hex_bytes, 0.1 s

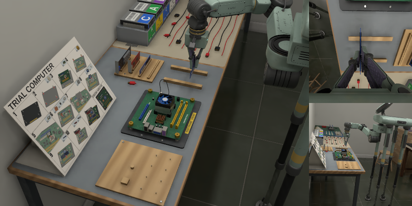R 160 842 1222, 0 100 1, -94 0 33, 3. Base. Camera 936, 0 65 76, 100 1 0

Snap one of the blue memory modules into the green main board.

9127FD7E581B80E820FFF800800800
